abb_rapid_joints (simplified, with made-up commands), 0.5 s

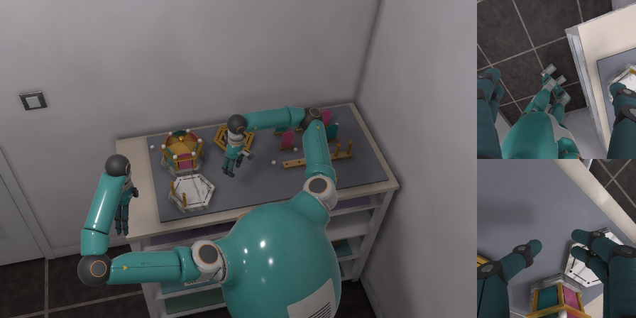R joints 101 60 -57 116 -77 98 148, 413 -114 148, -2 6 -100, -37 93 6, 35, tips 0 -27 146, 12 26 147, -12 25 147. L joints 124 101 -69 115 -58 111 4, 355 340 287, 0 0 -100, 73 -69 -1, 126, tips 0 75 145, 12 -74 147, -12 -74 147. Torso joints 435. Base. Camera -631 598 1682, 53 -37 -76, -56 -83 1
T_ROB_R: MoveAbsJ [101.4,60.3,-57.5,115.7,-77.0,98.0,148.0], v10, fine, tool0;
T_ROB_R: g_MoveTo 35.0;
T_ROB_R: Set_thumb [0.0,-26.6,145.6];
T_ROB_R: Set_index [11.5,25.8,146.6];
T_ROB_R: Set_middle [-11.5,25.2,146.9];
T_ROB_L: MoveAbsJ [124.1,101.1,-69.2,114.6,-58.4,110.6,4.2], v10, fine, tool0;
T_ROB_L: g_MoveTo 126.1;
T_ROB_L: Set_thumb [0.0,75.1,145.4];
T_ROB_L: Set_index [11.5,-74.0,146.6];
T_ROB_L: Set_middle [-11.5,-74.0,146.5];
Set_torso [435.0];
Set_base [0.0,0.0,0.0];

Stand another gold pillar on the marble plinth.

T_ROB_R: MoveAbsJ [91.4,83.2,-51.5,123.1,-72.9,96.2,136.4], v300, fine, tool0;
T_ROB_R: g_MoveTo 35.3;
T_ROB_R: Set_thumb [0.0,-26.2,145.6];
T_ROB_R: Set_index [11.5,25.2,147.3];
T_ROB_R: Set_middle [-11.5,25.5,147.0];
T_ROB_L: MoveAbsJ [124.1,101.1,-69.2,114.6,-58.5,110.6,4.2], v10, fine, tool0;
Set_base [-0.2,0.1,0.0];
